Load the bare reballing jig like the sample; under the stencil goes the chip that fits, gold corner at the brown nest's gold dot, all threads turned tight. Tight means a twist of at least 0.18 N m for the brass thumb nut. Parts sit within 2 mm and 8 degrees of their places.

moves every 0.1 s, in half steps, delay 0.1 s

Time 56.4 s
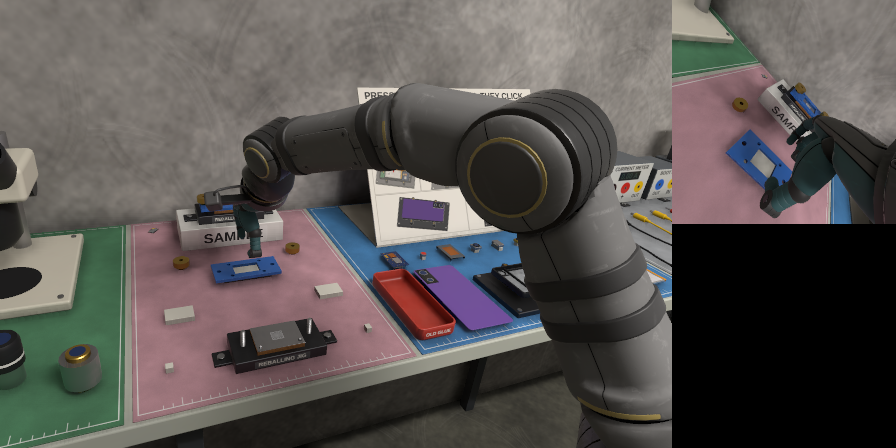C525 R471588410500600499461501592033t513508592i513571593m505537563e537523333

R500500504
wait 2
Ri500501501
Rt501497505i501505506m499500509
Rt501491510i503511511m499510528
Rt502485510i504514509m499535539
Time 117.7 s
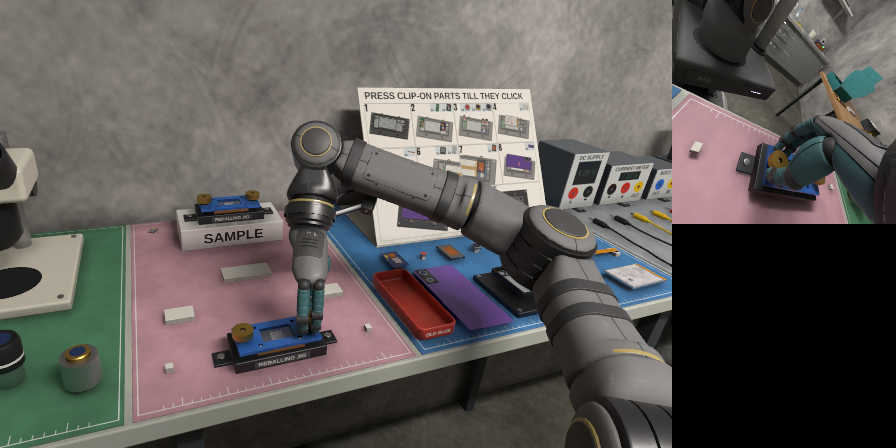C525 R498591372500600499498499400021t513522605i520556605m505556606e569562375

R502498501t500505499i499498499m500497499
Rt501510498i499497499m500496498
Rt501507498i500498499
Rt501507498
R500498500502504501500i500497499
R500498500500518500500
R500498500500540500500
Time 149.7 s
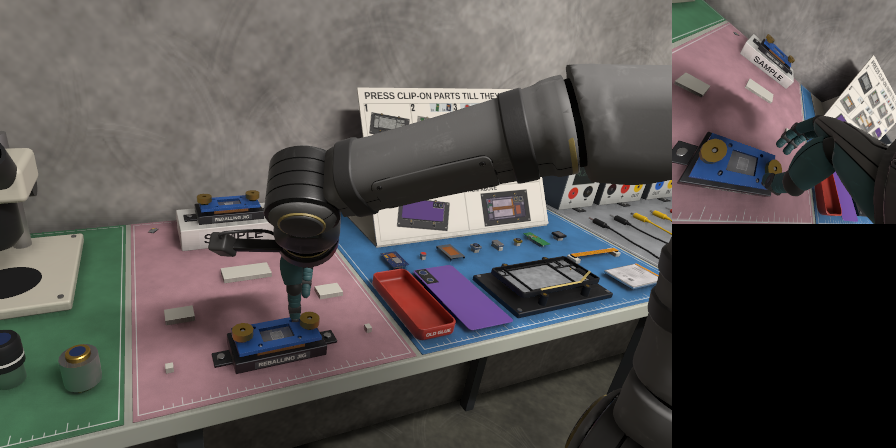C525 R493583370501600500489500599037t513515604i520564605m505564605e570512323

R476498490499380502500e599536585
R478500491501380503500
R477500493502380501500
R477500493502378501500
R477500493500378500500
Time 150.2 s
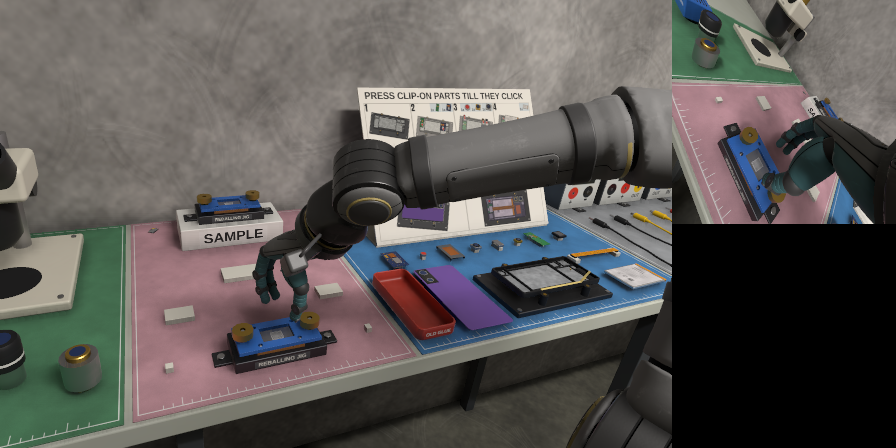C525 R489583368500600500426500568037t513515604i520564605m505564605e584519336

R477502493500378500500
R477502493500378500500
R476504490499378502500
R476502490499378502500
R476504490500378500500e422610587
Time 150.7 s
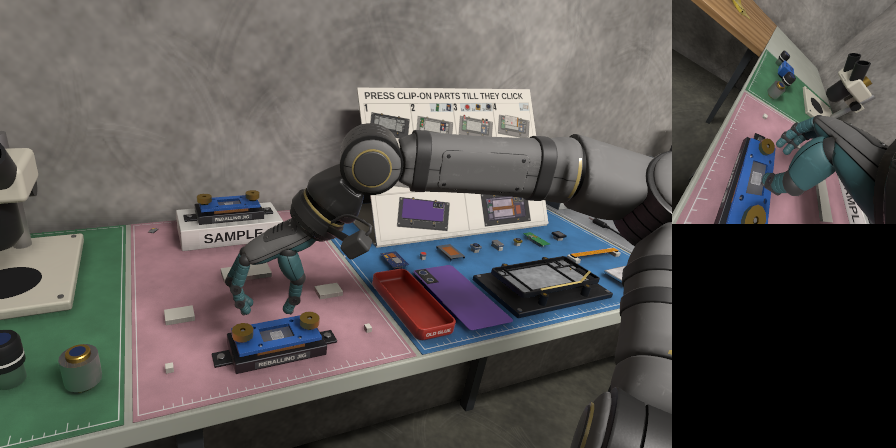C525 R485583366500600500400500494037t513515604i520564605m505564605e589539361

R476502490500378500500e402594567
R478504491500378500500e386576550
R480504491500380500500e383560531
R482508492499388502500
R485520494500416500500
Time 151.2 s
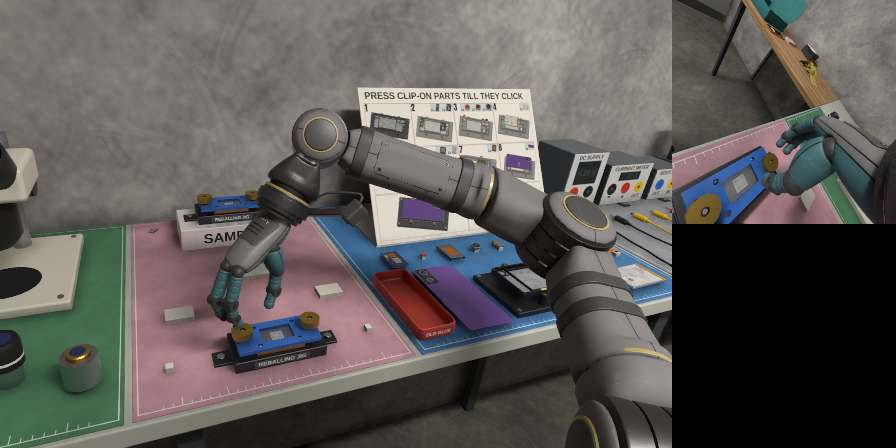C525 R480584365500600500434500424037t513515604i520564605m505564605e572557374

R489532495500446500500
R493538497500474500500
R496538498t500502500i500498500m500498500
R498528499t500504500i500495500m500496500
Rm500496500
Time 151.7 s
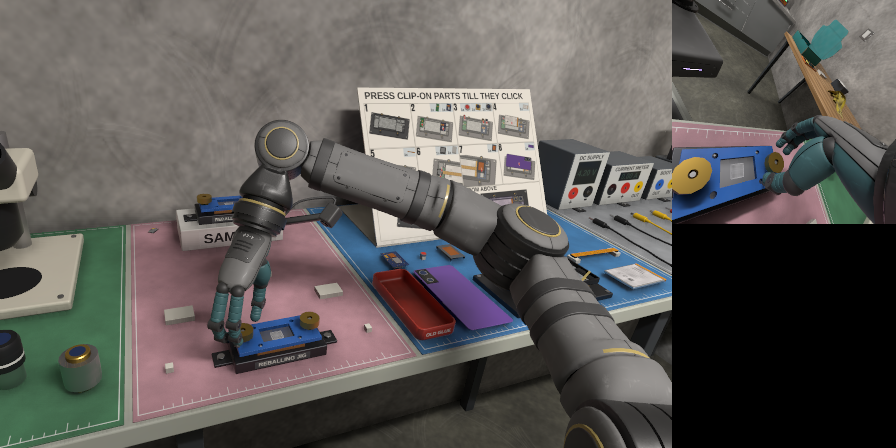C525 R478590364500600500461500408035t513515604i520563605m505563605e560562375

Rt500504500i500495500m500496500
Ri500496500m500496500
Rt500503500i500496500m500496500
Rt500503500i500495500m500496500
Rt500503500i500495500m500496500
Rt500503500i500495500m500501500
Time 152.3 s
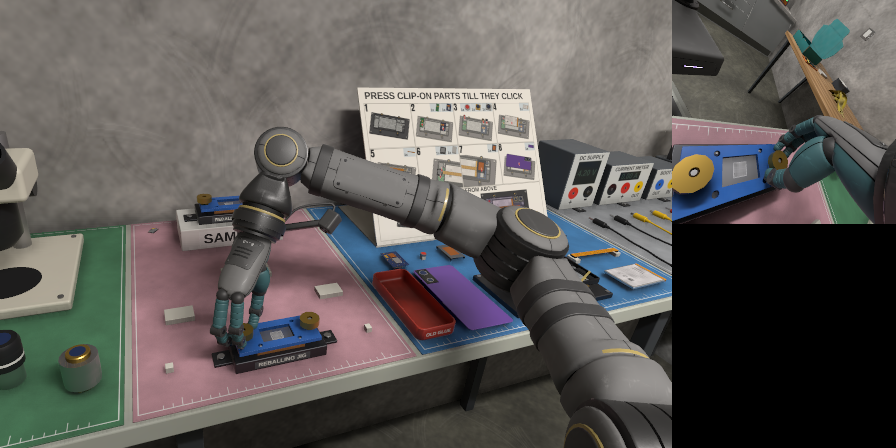C525 R478591364500600500461500408022t513521604i521555605m505556605e560563375

Rt500499500i499499500m500499500
Rt500511497i498494498m500494498
Rt502521493i498490496m499488495
Rt502523492i498488495m499488495
hold
Rt502522492
Ri498488496m500488495
Rt502523491
hold
Rt503524490i497487495m500487494
R500498500500502500500
R500498500500516500500
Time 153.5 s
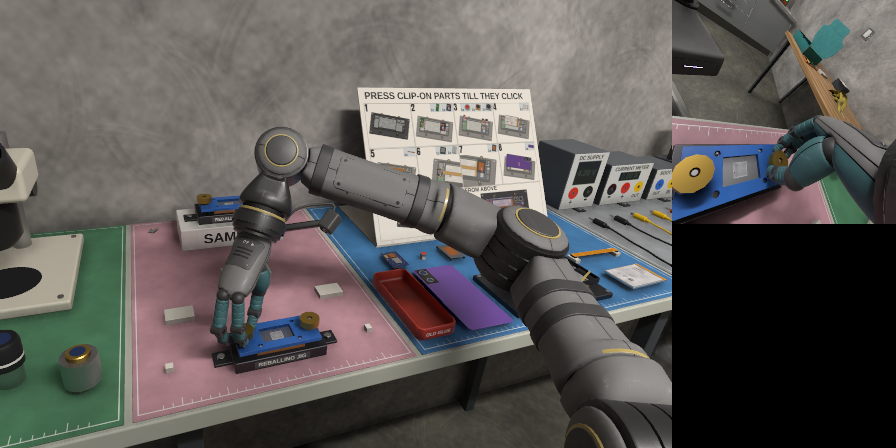C525 R479591364500600500461500408016t513524604i520552605m505555605e561563375

R500498500500534500500t503526489i498486494m500486494
R500498500500560500500t503528488i498485494m500485494
R500498500500582500500i497485494m500485493e574474494
R500498500500602500500t504528487
R498498499500614500500t504522492i497489496m500488495e590440473
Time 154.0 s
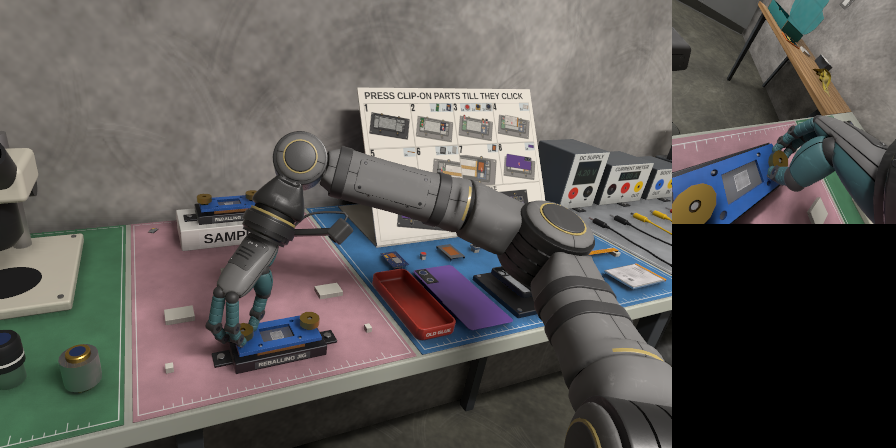C525 R479591364500600500435500424016t511525604i521552605m505555605e567561375

R497498501500622500500t504521492m500489495
R497498501499626502500t505524490i497487495m499487494
R497498501499628502500t505527488i497486494m499486493e541364413
R499500502499628502500t505529487i497485494m499485493
R499500502499628502500
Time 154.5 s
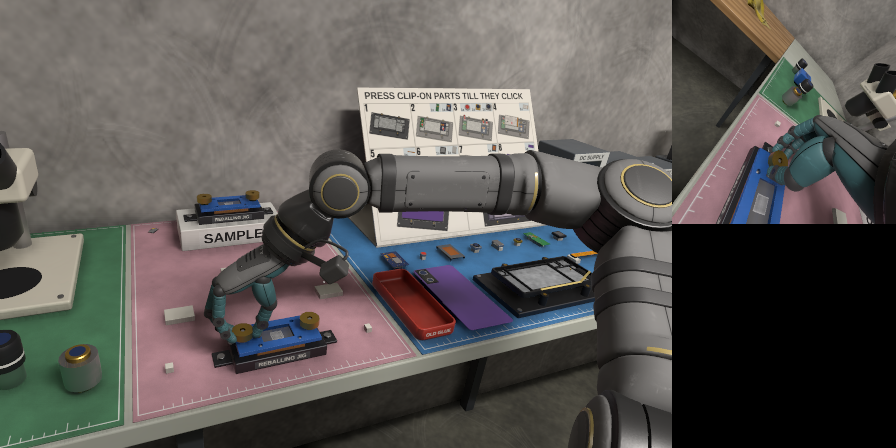C525 R478591363501600500400501495016t512524604i521552605m504554604e582544366

R497500501499628502500
R497500501499628502500e422376335
R497500501500628500500
R499500502500622500500t505522492i496489496m501490496e397438359
R499498502502618501500m501489496e405468406
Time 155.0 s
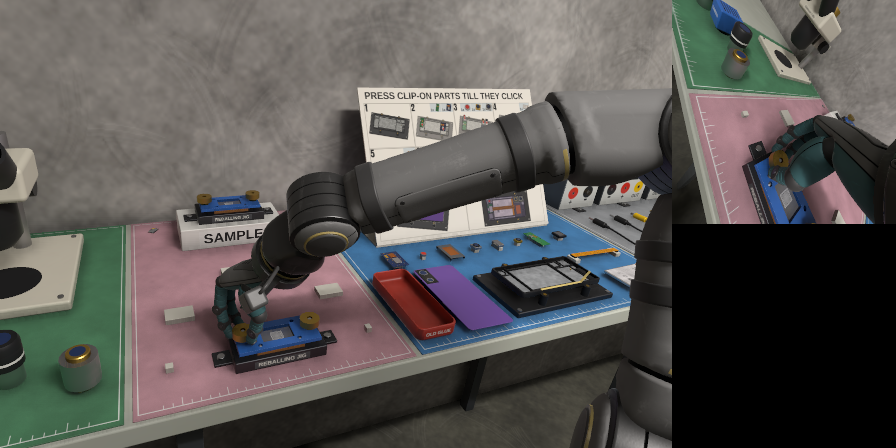C525 R478591363501600499429501571015t511525603i522551605m503554604e573517339

R499496502502616501500t507525489i496487495m501488495
R501498503502620501500t507529487i496485494m500486494
R501498503502618501500e420536562
R501500503503612499500t508528487
R503500503503600499500
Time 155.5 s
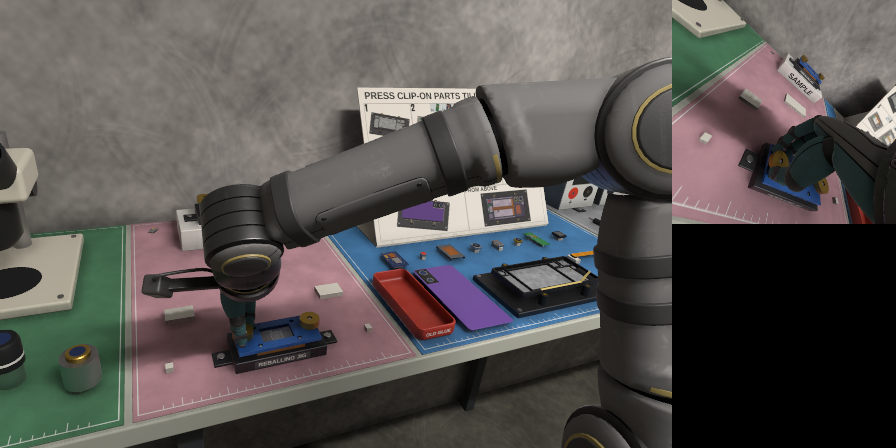C525 R477591364499600499506501600016t510525603i520552605m503554605e553517335

R503500503501588498500
R504498502501572498500
R504498502501558498500
R504498500501540498500t511529487m501485493
hold
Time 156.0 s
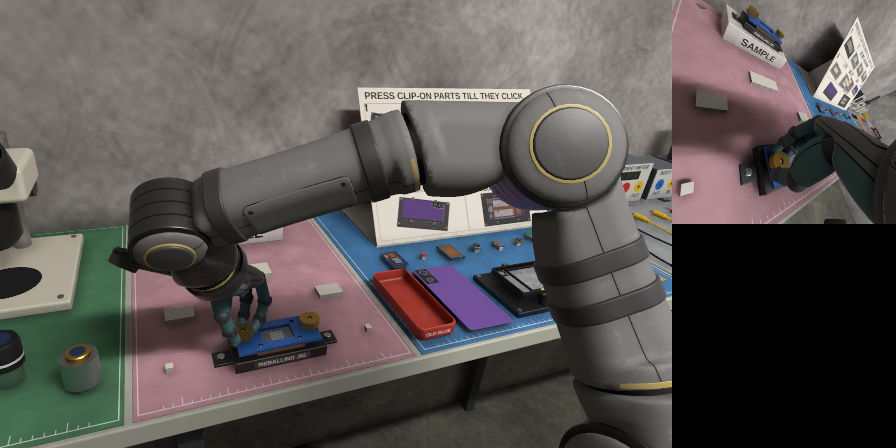C525 R477591364500600500548500588015t508525603i520551605m504555605e544523340

hold
hold
Rt513529487
hold
Rt514528488
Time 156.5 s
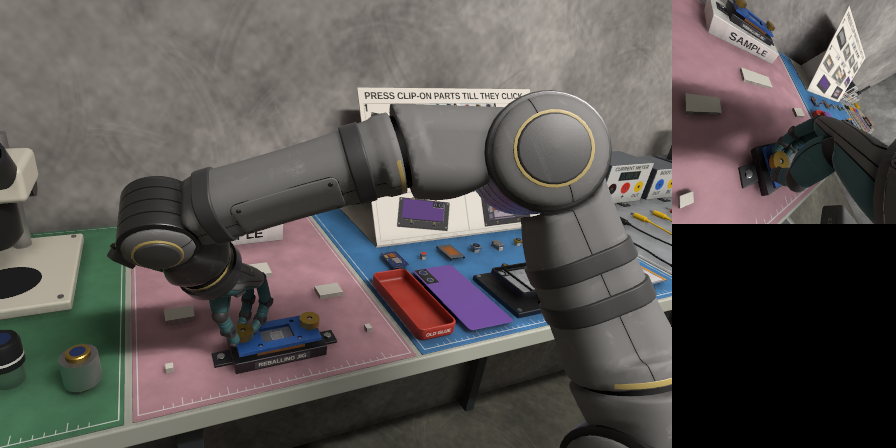C525 R477591364500600501554499584015t508525603i521551605m505555605e541524340

Rt507514496i498493497m500493497
Rt499500500i500501500m500500501
Rt500499500m500501500
Rt500499500i500501500m500501500
Rt500499500i500501500m500502500
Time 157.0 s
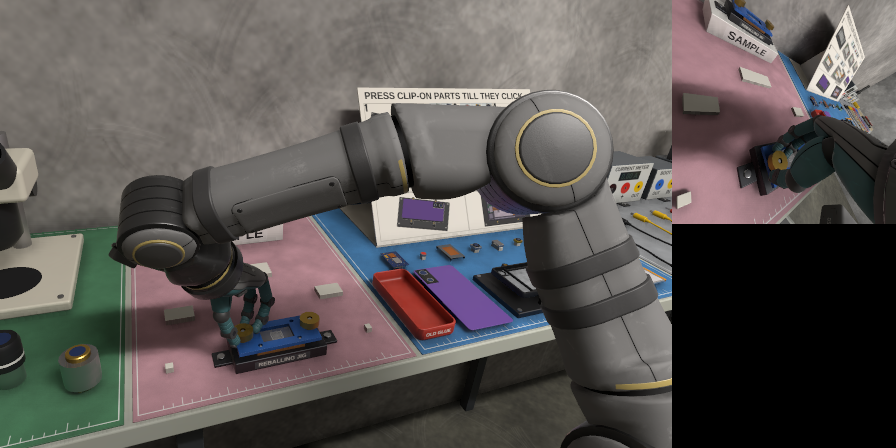C525 R478591364501600500554499584020t508522604i521554605m505556605e541524340

Rt500498500i500502500m500503500
Rt502491500i500510500m500509500
Rt504492501i499510500m500507500
Rt504495501i499507500m501504500
Ri499502500
hold
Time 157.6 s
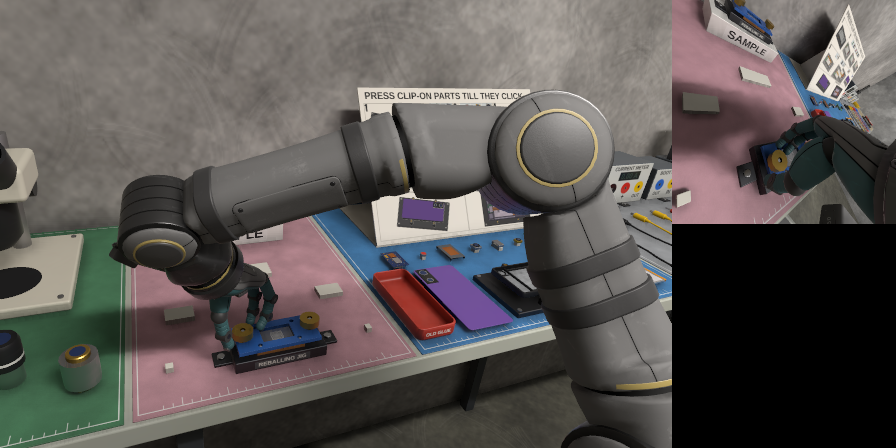C525 R478591364500600500554500584037t511515604i521564605m505564605e542524340

Rt501500500
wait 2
R499500502500486500500
R499500502499468502500
R500500500499440502500e546472484
R502498501499420502500
R503498499500410500500
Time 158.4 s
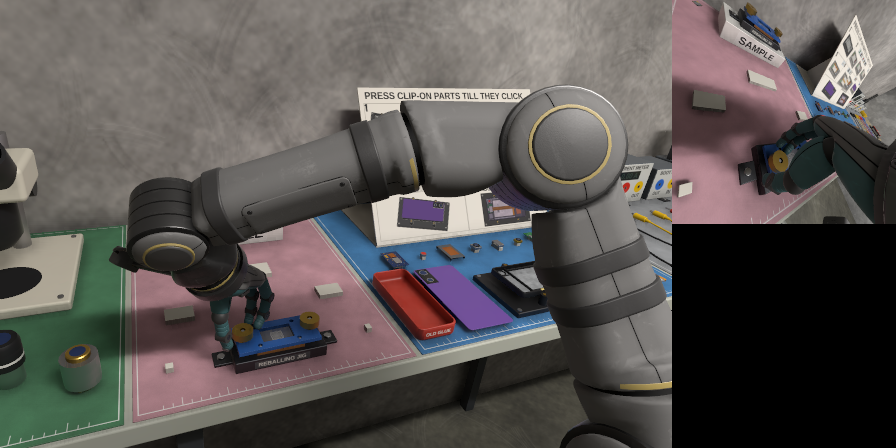C525 R478591364500600500538500592037t512515605i520564605m506564605e547521338

R502498501500412500500
R501500498501428498500
R500500500500446500500e540480467
R500500500500466500500
hold
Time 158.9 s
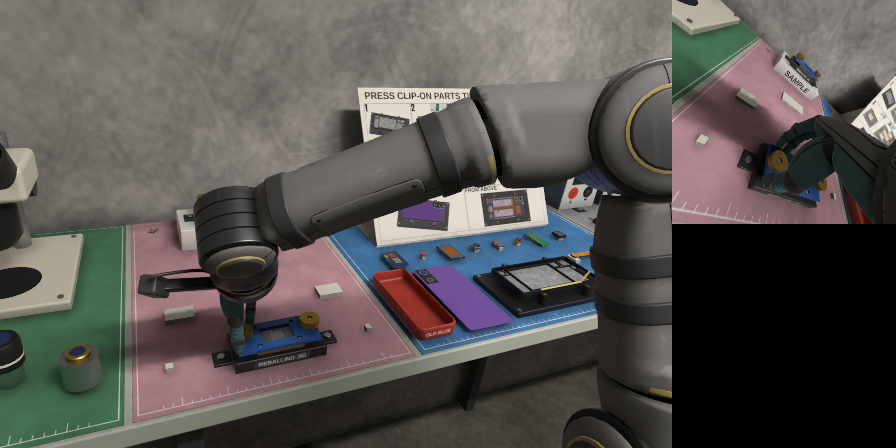C525 R478591364500600500489500599037t512515605i520564605m506564605e557515331

hold
Rt500503500i500497500m500497500
Rt500505500i500495500m500495500
Rt500505500i500495500m500495500
Rt500505500i500495500m500495500
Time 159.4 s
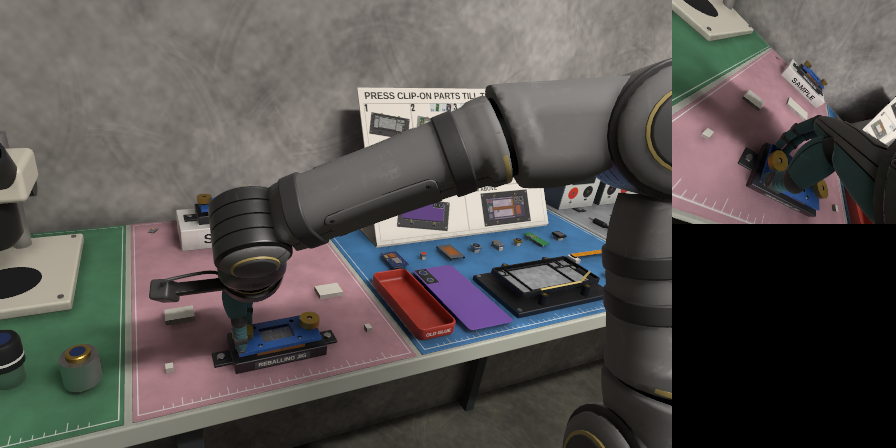C525 R478591364500600500484500599032t513517605i520562605m506562605e557515330

Rt500505500i500495500m500495500
Rt500505500i500495500m500495500
Rt500505500i500495500m500495500
Rt500500499i500494500m500500499
Rt500507498i499497499m500496498
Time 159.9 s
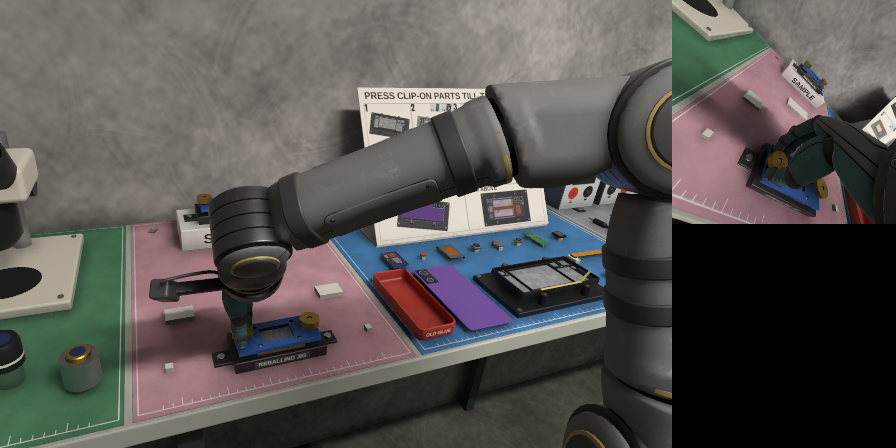C525 R478591364500600500484500599020t513522605i520555606m506556606e557515330

Rt502520494i498492497m499490496
Rt503530488i497487494m499485494
Rt502524491i498489496m499488495
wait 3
R502500501500510500500
R502500501500522500500
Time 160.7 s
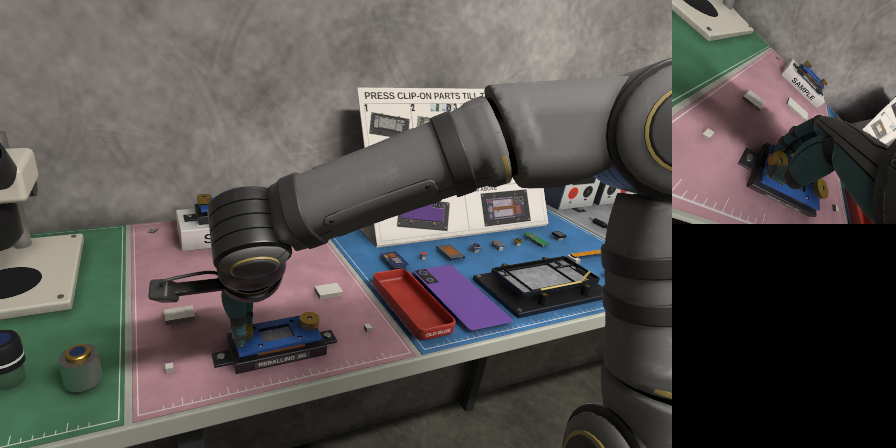C525 R478591364500600500484500599016t514525604i520553605m505555605e557515330

R501500503500534500500t501525490i498487496m500487495
R501500503500544500500t502528488i498486495m500485494
R501500503500548500500t503530486i498485494m499484493
R502500501500552500500m499483492
R504500502500552500500
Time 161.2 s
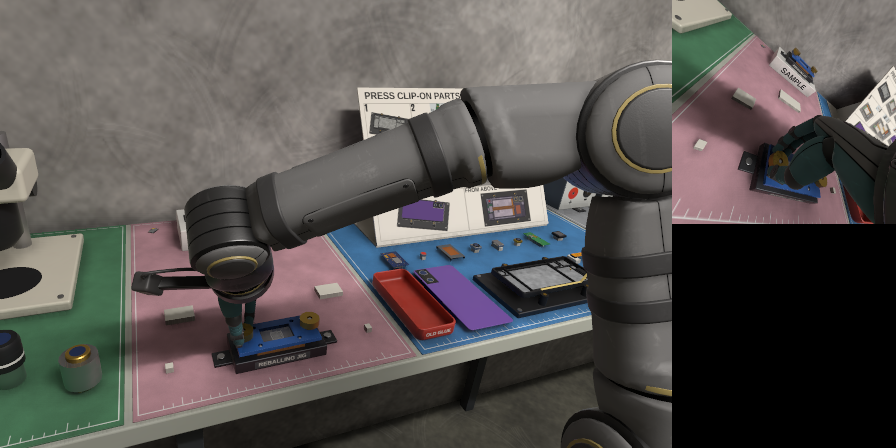C525 R477591364500600500504500600016t511525604i520552605m506555605e553517334

R504500502500554500500t506530486
R504500502501554498500
R504500502499554497500e461528525
R506498502499548497500t510530486i497489495m496481491
R506498500500542500500
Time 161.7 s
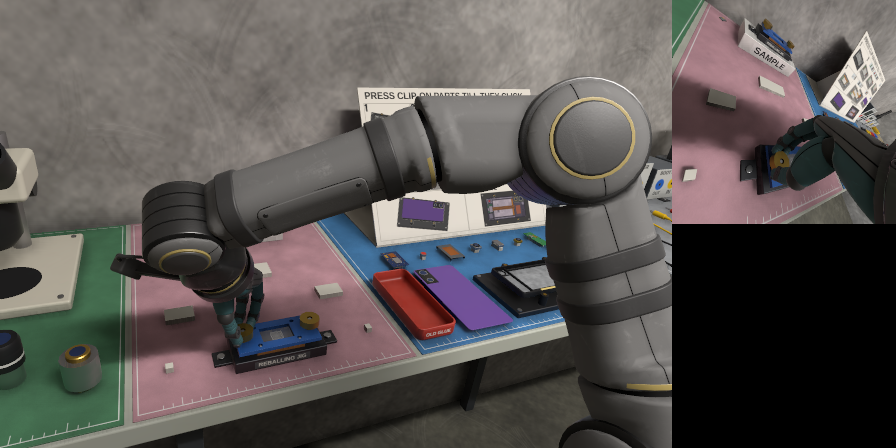C525 R477591364500600500537500593014t506526603i521550604m508556605e545521339

R506498500500530500500t514530486i497490496
hold
Rt515529486i496488495
hold
hold
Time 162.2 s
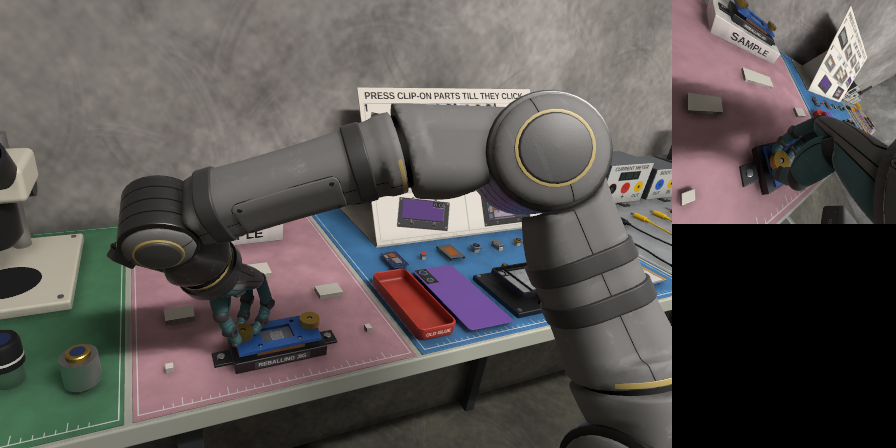C525 R477591364500600500553500585013t506527603i521550604m502555605e541524341

Rt508516495i498493498m502490496
Rt499500500i501500500m500499500
Rt500499500i500501500m500501500
Rt500499500i500502500m499502500
Rt501499500i499502500m499502500
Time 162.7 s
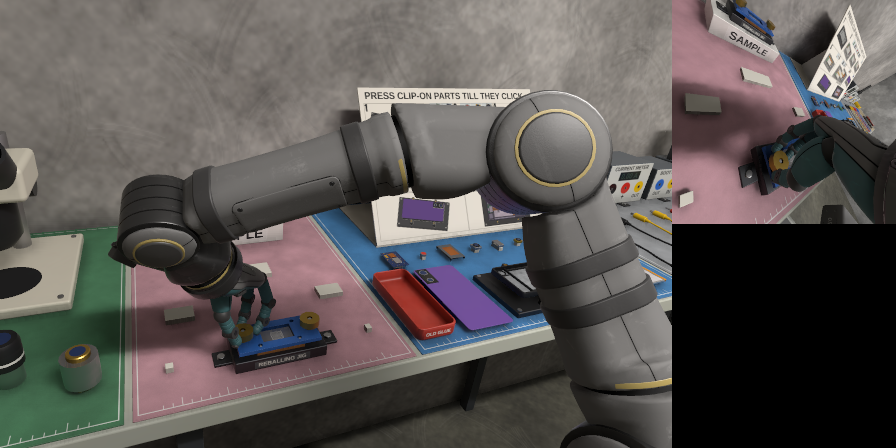C525 R477591364500600500554500584017t505524604i522552605m502556605e541524341

Rt501499500i499502500m499503500
Rt504491500i499509500m501508500
Rt506489500i499512500m503508500
Rt506492501i499509501m503504500
Rt504497501i499503501m503500500
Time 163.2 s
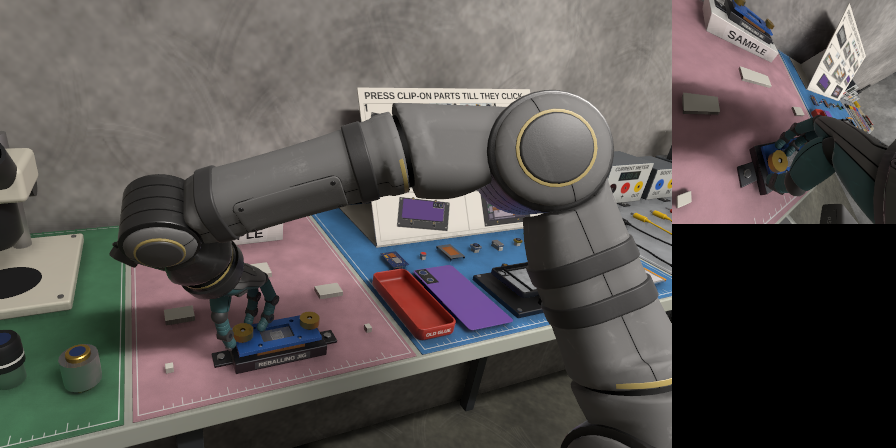C525 R478591364500600500554500584036t510515604i521563605m503565605e542524341

Ri499500500m502499500
Rt501501500
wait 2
R502478501
R502456501t500499500m500501500
R503434499
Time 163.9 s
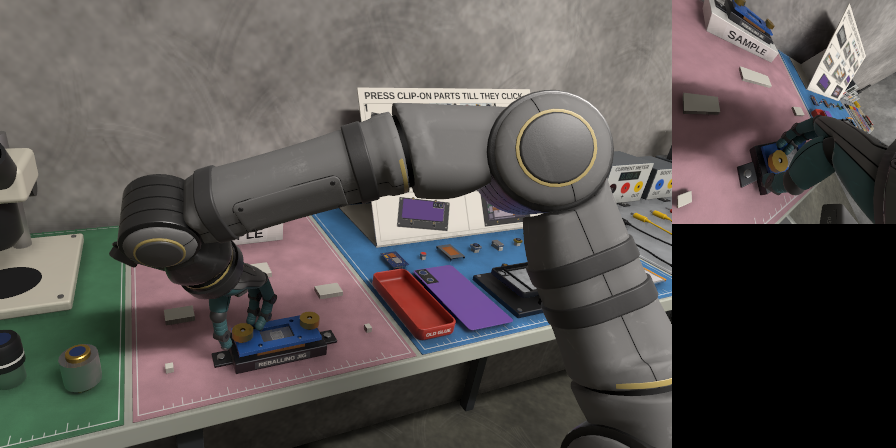C525 R478591364500600500554500584037t512514604i520564605m505564605e542524340

R505424498t500497500i500503500m500503500
R509424495m500503500e518484484
R513424495e520484483
R516426492t500496500i500504500m500503500e520484483
R516428492t500498500i500502500
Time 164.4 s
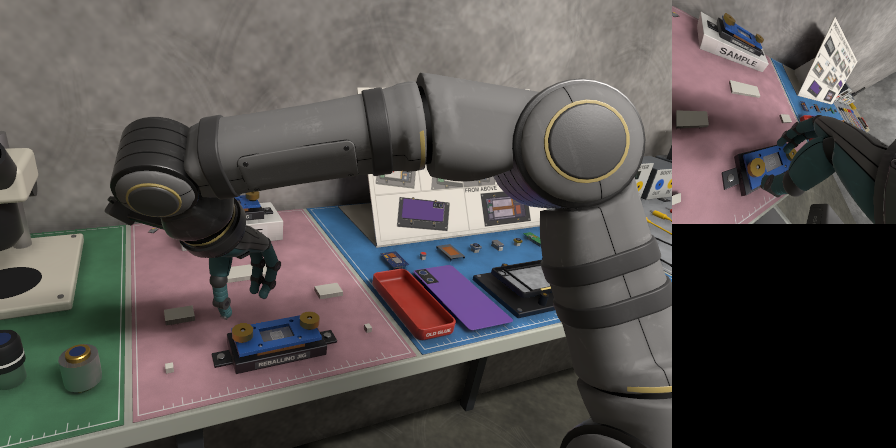C525 R479577363500600500554500584042t512512604i520567605m505567605e545521337

R516430492t500496500i500504500m500504500
R516436492
R513454495
hold
hold
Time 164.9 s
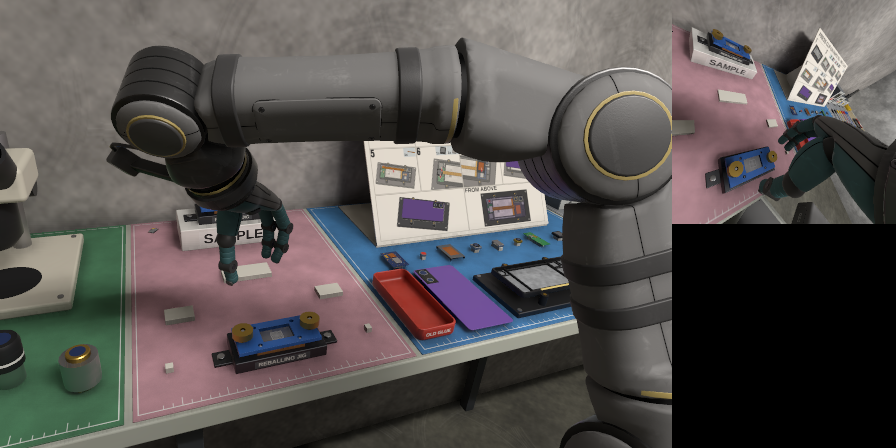C525 R482565361500600500554500584051t512508604i520571605m506571605e548518333

hold
hold
hold
hold
hold
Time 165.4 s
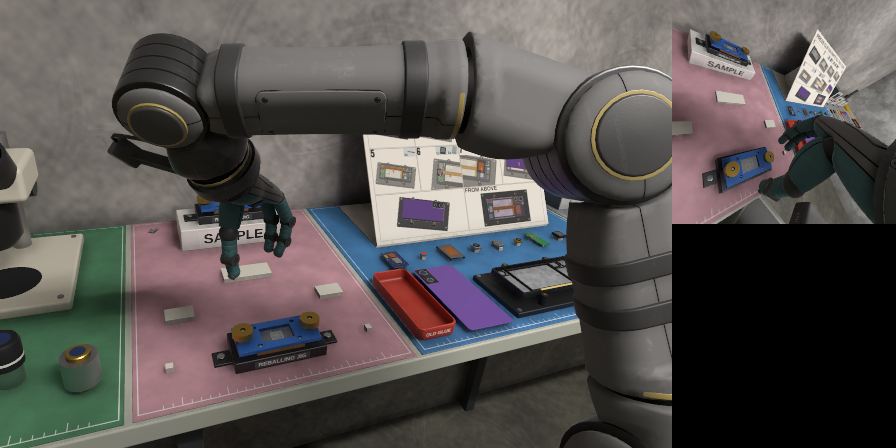C525 R482563361500600500554500584051t512507604i520572605m506572605e548518332

hold
hold
hold
hold
hold
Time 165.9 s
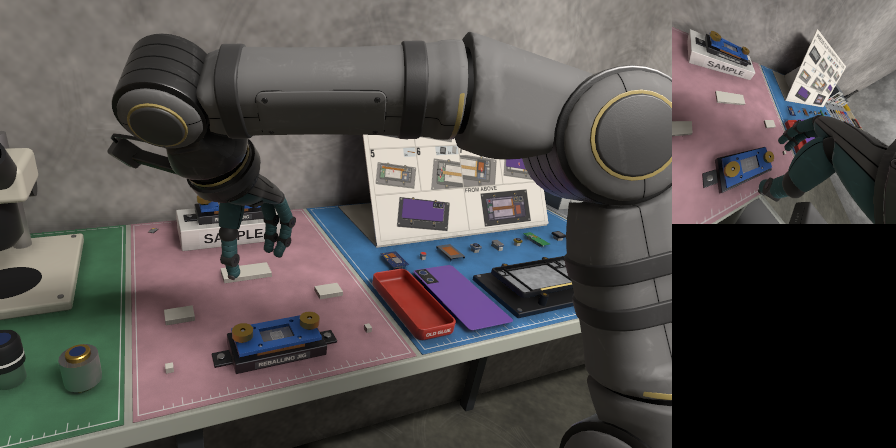C525 R482563361500600500554500584051t512507604i520572605m506572605e548518332

done
